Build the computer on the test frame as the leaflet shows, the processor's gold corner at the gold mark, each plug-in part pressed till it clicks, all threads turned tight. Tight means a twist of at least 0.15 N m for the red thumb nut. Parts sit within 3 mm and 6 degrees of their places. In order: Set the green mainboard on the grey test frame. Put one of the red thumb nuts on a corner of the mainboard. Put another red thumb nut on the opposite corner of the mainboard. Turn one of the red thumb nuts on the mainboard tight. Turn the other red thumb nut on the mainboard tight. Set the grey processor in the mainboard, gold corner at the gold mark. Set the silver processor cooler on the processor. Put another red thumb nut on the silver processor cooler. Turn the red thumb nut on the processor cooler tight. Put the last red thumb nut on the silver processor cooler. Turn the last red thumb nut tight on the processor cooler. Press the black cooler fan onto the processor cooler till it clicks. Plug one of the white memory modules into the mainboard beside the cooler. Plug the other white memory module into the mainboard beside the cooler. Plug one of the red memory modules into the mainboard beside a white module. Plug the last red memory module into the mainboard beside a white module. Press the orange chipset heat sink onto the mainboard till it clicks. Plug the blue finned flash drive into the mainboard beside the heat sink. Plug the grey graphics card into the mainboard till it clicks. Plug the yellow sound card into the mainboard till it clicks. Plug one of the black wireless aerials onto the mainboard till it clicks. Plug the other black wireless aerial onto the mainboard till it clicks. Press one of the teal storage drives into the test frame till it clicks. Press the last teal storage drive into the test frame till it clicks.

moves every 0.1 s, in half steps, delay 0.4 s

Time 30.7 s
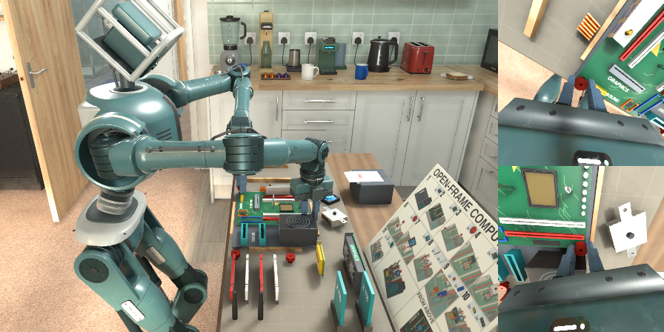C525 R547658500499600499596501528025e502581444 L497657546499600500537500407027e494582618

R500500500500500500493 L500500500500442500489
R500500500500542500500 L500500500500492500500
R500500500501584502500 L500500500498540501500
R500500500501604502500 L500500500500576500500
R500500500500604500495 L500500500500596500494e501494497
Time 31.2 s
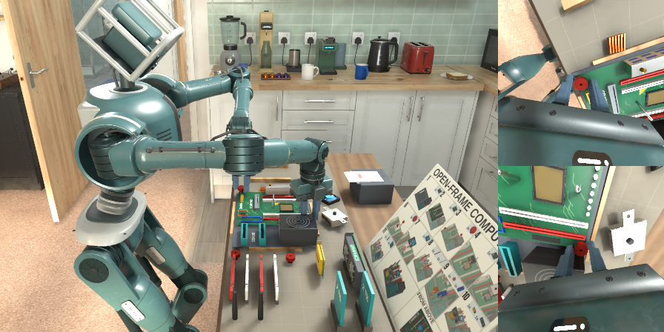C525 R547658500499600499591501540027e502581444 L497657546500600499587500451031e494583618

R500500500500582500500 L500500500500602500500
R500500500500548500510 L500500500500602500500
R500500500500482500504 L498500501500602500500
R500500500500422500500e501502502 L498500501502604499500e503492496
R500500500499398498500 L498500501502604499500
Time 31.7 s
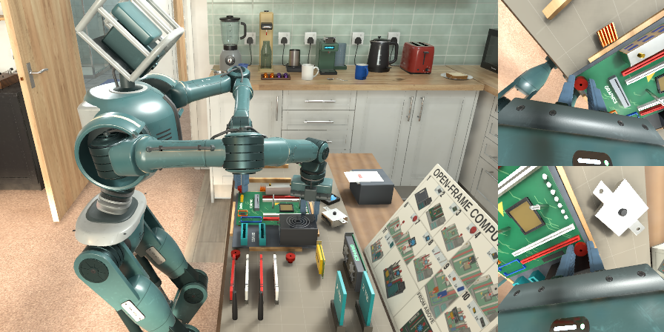C525 R547658500499600500595501470023e502580444 L497657546499600499560500420024e494583618

R500500500499398498500 L498500501500602500500
R500500500498418501500 L499500503500604500500
R500500500500452500493 L499500503502604499500e501492497
R500500500500516500500 L499500503502604499500
R500500500500576500500 L499500503502604499500
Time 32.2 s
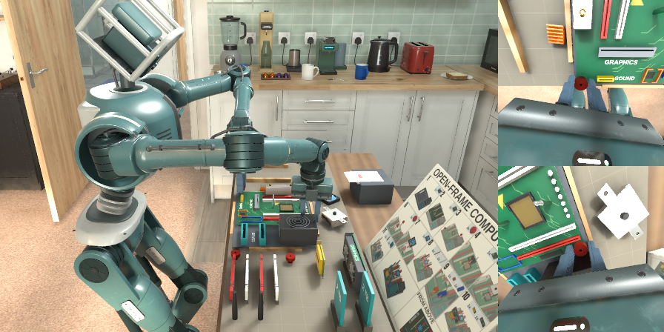C525 R547658500499600500600501497027e502580444 L497657546499600500468500405024e494582618

R501500502500604500500 L499500503502604499500
R501500502503604501495e500486504 L501500502502604499500e501492497
R501500502502580499500 L501500502502602499500
R501500502500550500510 L501500502502604499500
R501500502500484500504 L501500502502602499500
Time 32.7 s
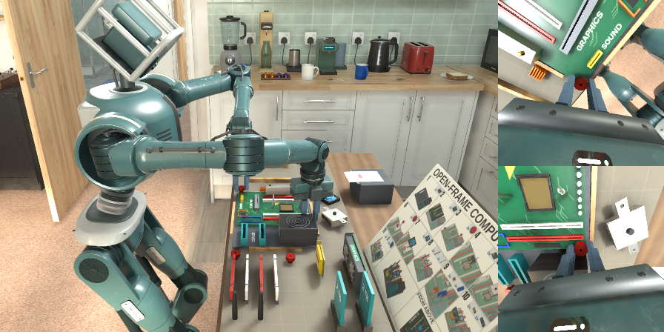C525 R547658500499600499599501510024e502581444 L497657546500600500403500475024e495581617

R500500500500422500500 L501500502500602500500e498492501
R499500498499398498500 L501500502500602500500
R502500499499398498500 L501500502502604499500
R500500500498418501500 L501500502502604499500
R500500500498452501493 L501500502500602500500e498494501
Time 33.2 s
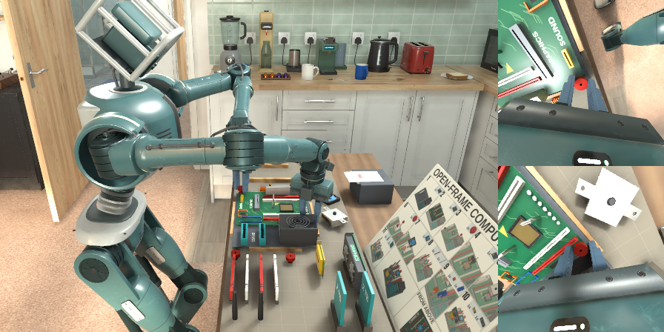C525 R547658500499600500592501460028e502579444 L497657546501600501426500567024e495580617

R500500500500516500500 L501500502500602500500
R500500500500576500494 L503500501502604499500
R500500500500602500500e500486504 L503500501502604499500e500494500
R501500502502602499500 L503500501500600500500
R501500502503584501500 L501500502500586500500
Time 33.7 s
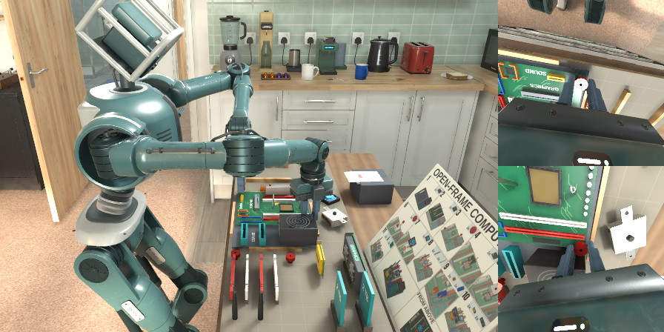C525 R547658500499600499593501536024e502582444 L497657546501600499515500599024e494579617

R501500502500556500500 L501500502501564497500
R501500502500528500500 L500500500502536499500
L500500500500514500500
hold
hold
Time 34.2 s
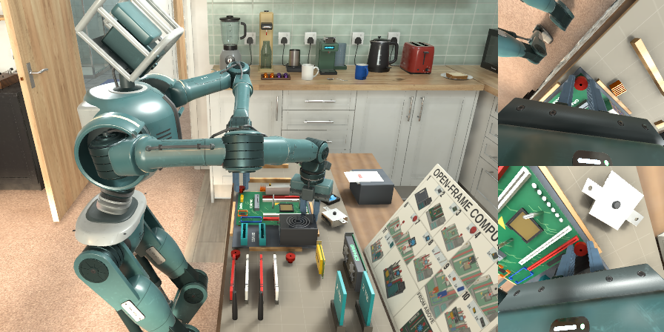C525 R547658500499600500590501457024e502579444 L497657546500600499588501547024e494579617

R501500502500454500510 L500500500500472500510e501494497
R500500500500408500504 L501500502500444500507
R500500500500392500500 L502500499500422500500
R499502498500398500500 L502500499500406500500
R502500499499418498500 L500500500500398500500e500500500
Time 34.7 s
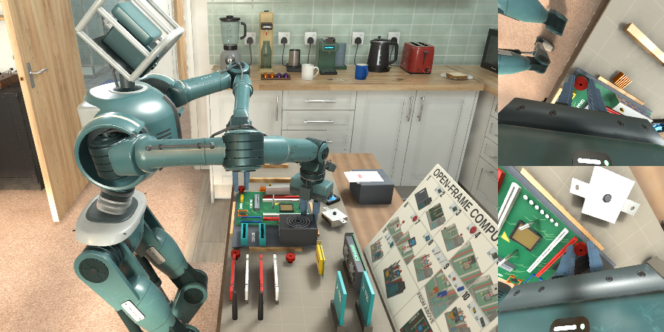C525 R547658500499600500584501446024e502579444 L497657546500600499595500532024e494579617

R502500499499450498492e501500502 L498500501500396500500
R500500500500516500500 L500500500500396500500
R500500500501578502500 L500500500500396500500
R500500500501604502500 L500500500500396500500
R500500500500602500495e498486505 L500500500500398500500e502500499
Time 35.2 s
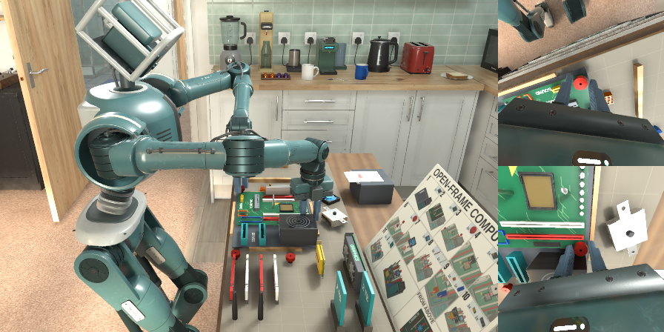C525 R547658500499600500595501530028e502582443 L498657546501600500547500588031e494579617

R501500502500582500500 L500500500499398498500
R501500502500548500510 L500500500499398498500
R500500500500484500504 L500500500498396501500e499502503
R500500500500422500500 L501500502498396501500
R500500500500396500500 L500500500500398500500
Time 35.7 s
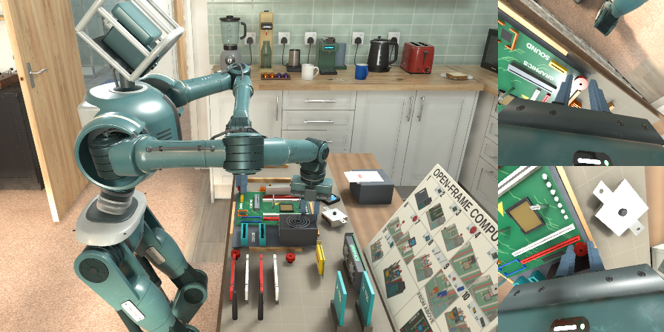C525 R547658500499600500595501470024e502580444 L497657546500600501452499588031e495580617

R499500498499398498500 L500500500500398500500e500502500
R502500499499418498500 L500500500500396500500
R500500500500452500492 L500500500500396500500
R500500500500516500500 L500500500500396500500e500500500
R500500500500576500500e500490504 L500500500500398500500
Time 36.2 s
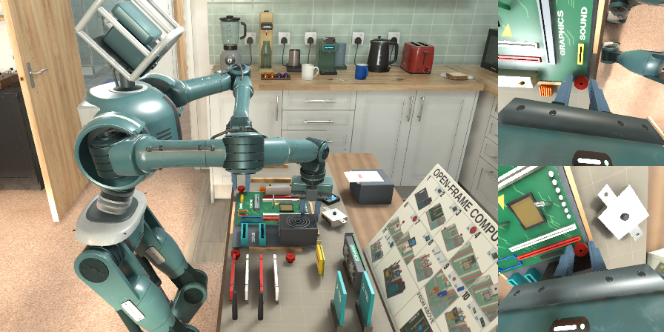C525 R547658500499600500600501507028e502581443 L497657546500600501400500499031e495581617

R500500500501602502500 L499500498500398500500
R501500502501604502495 L500500500500396500500
R501500502500582500500 L500500500500396500500
R501500502500548500510 L500500500500398500500e499500503
R500500500500484500504 L500500500500398500500
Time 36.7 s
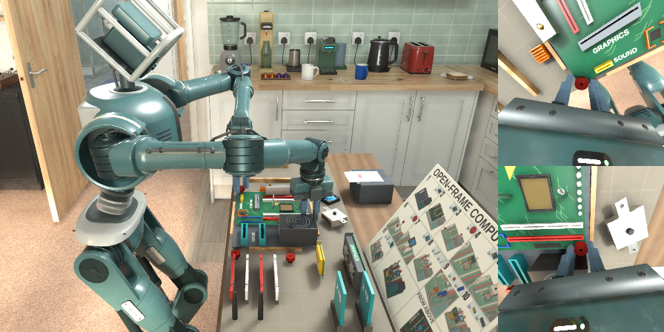C525 R547658500499600500600501510024e502581444 L497657546499600501438500422031e495581617

R500500500500424500500e500502500 L500500500500396500500
R500500500500396500500 L499500498500396500500
R500500500499396498500 L500500500500400500500e499500503
R501502497499418498500 L500500500500414500500
R500500500500450500492 L500500500500438500489
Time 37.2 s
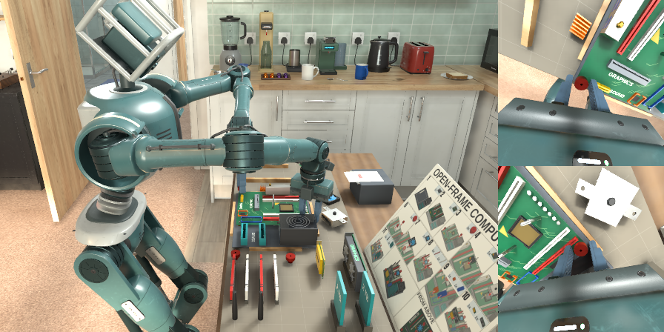C525 R547658500499600500591501459029e502580444 L497657546499600500531500405031e494582618

R500500500500516500500 L500500500500490500500
R500500500500578500500 L500500500500540500500
R500500500501602502500 L500500500500576500500
R501500502501604502494 L500500500500596500500e501492497
R501500502500584500500 L500500500500604500494
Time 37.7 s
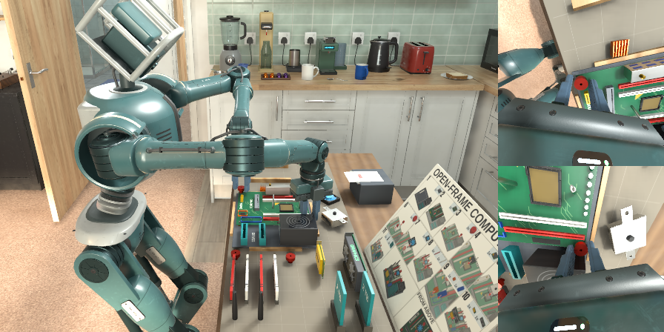C525 R547658500499600500593501536024e502581444 L497657546500600500591500459027e494583618

R501500502500548500510e497486504 L500500500500602500500
R501500502500484500504 L500500500500604500500
R501500502500422500500 L500500500500604500500e502494495
R500500500500394500500 L500500500500604500500
R500500500500394500500 L501500502500604500500
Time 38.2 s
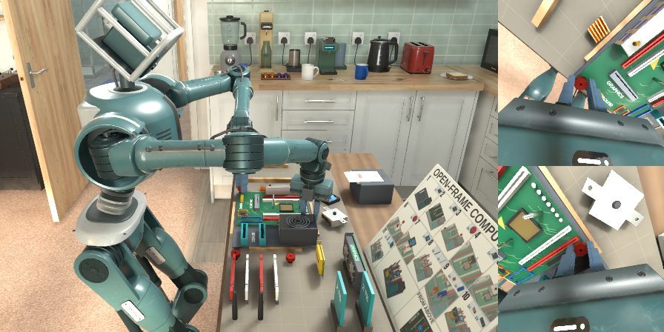C525 R547658500499600500591501457024e502580444 L497657546499600500544500410024e494582618

R500500500500416500500 L501500502500604500500e501494497
R502500499500450500492 L501500502500604500500
R500500500500516500500 L501500502500604500500
R500500500500578500500 L501500502500602500500
R501500502500604500500 L501500502500604500500e500494496
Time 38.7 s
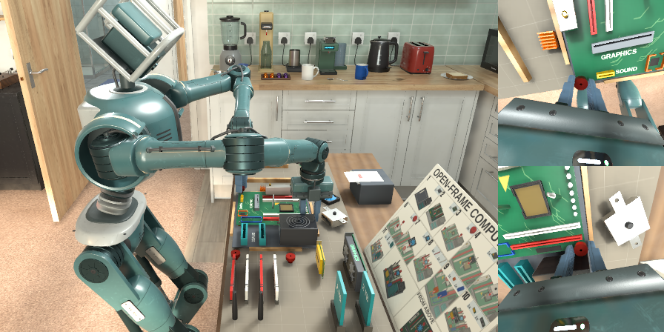C525 R547658500499600500597501524028e502581444 L497657546499600500441500419024e495581617

R501500502500604500495 L501500502500604500500
R501500502502580499500e499488503 L501500502500602500500
R501500502502548499510 L501500502500604500500
R501500502500484500504 L501500502502602499500
R500500500498424501500 L501500502500604500500e499492498
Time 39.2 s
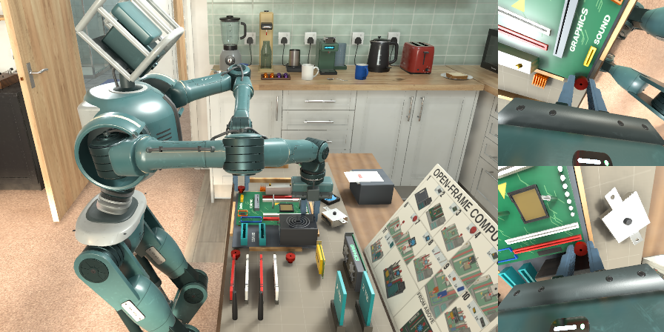C525 R547658500499600500599501489023e502581444 L497657546500600501400500495024e495580617

R500500500500396500500 L501500502500604500500
R499500498500398500500 L501500502499602498500
R500502500499418498500 L501500502499604498500
R500500500499452498493 L501500502502604499500e500494500
R500500500500516500500 L501500502502602499500
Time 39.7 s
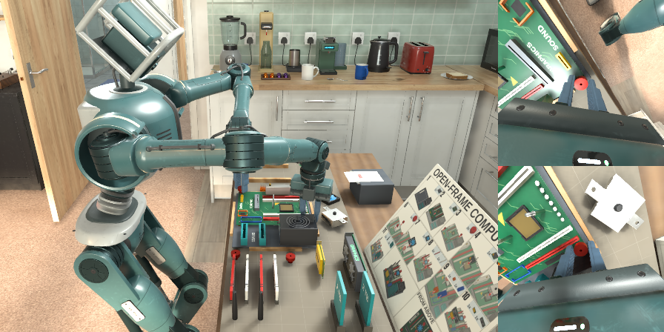C525 R547658500499600500597501478027e502580444 L497657546500600500441500581024e495580617

R500500500501576502500e500490504 L501500502500602500500
R500500500501604502500 L501500502502604499500
R500500500500604500496 L501500502502600499500e501492497
R500500500500582500500 L501500502500586500500
R500500500500556500500 L501500502500566500500
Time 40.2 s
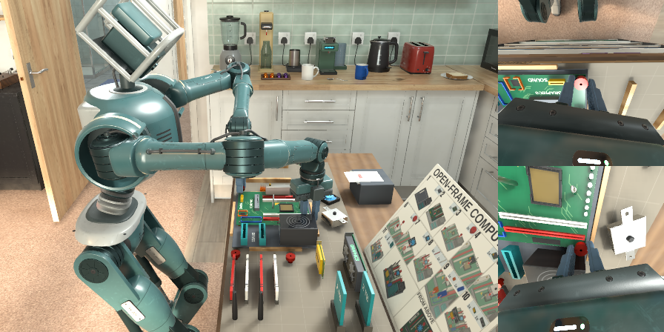C525 R547658500499600500596501528023e502582443 L497657546501600499534500594024e494579617

R500500500500528500500 L501500502502536499500
L501500502502512499500
hold
R500500500500500500500
hold
